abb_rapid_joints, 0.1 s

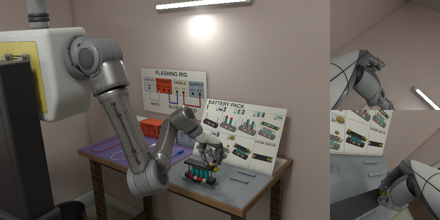R joints -4 23 -16 116 -14 -94 72, 470 -391 103, 1 1 -100, 58 -82 -1, 13, tips 16 35 134, 26 63 136, 7 65 135, -11 46 60. L joints -4 47 2 141 -28 -38 145, 515 352 608, 81 -56 17, -47 -80 -36, 104, tips 9 10 133, 25 -112 135, 7 -113 135, -11 -113 131. Torso joints 890. Base. Camera -580 -920 662, 79 56 -27, 56 -82 -6
T_ROB_R: MoveAbsJ [-3.8,22.9,-16.0,115.9,-13.9,-94.0,72.3], vmax, fine, tool0;
T_ROB_R: g_MoveTo 12.7;
T_ROB_R: Set_thumb [16.0,35.1,134.2];
T_ROB_R: Set_index [26.4,62.7,135.7];
T_ROB_R: Set_middle [6.9,65.4,134.8];
T_ROB_R: Set_ring [-11.3,46.2,60.0];
T_ROB_L: MoveAbsJ [-4.0,46.6,1.8,141.0,-28.0,-37.8,145.5], vmax, fine, tool0;
T_ROB_L: g_MoveTo 103.7;
T_ROB_L: Set_thumb [8.8,9.9,133.1];
T_ROB_L: Set_index [24.9,-112.5,134.8];
T_ROB_L: Set_middle [6.5,-112.5,135.3];
T_ROB_L: Set_ring [-11.4,-113.2,131.3];
Set_torso [889.7];
Set_base [0.0,0.0,0.0];

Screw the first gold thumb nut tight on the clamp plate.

T_ROB_R: MoveAbsJ [-0.7,18.7,-15.5,112.3,-19.5,-101.8,79.4], vmax, fine, tool0;
T_ROB_R: g_MoveTo 0.2;
T_ROB_R: Set_thumb [17.0,49.0,129.8];
T_ROB_R: Set_index [24.8,56.4,133.6];
T_ROB_R: Set_middle [6.7,59.2,132.1];
T_ROB_R: Set_ring [-11.2,46.2,59.9];
T_ROB_L: MoveAbsJ [-4.1,46.5,1.9,141.1,-28.1,-37.6,145.5], vmax, fine, tool0;
